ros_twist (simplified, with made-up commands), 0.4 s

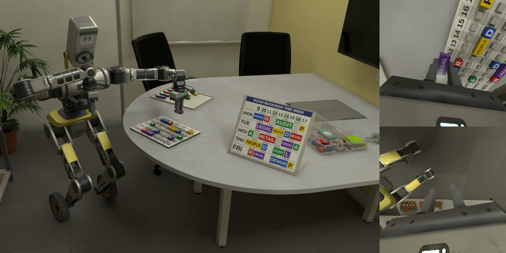R 329 -98 172, 0 0 -100, 97 -25 0, 35. L 443 387 87, 0 0 -100, 13 -99 0, 23. Base. Camera 1829 -867 896, -64 63 -44, 68 73 4

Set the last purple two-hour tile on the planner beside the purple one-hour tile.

right_twist: {linear: {x: 0.000, y: 0.000, z: 0.000}, angular: {x: 0.00, y: 0.00, z: 0.00}}
right_gripper: {position: 0.035}
left_twist: {linear: {x: 0.190, y: -0.216, z: 0.000}, angular: {x: 0.01, y: 0.00, z: -0.08}}
left_gripper: {position: 0.000}
cmd_vel: {linear: {x: 0.000, y: 0.000}, angular: {z: 0.000}}
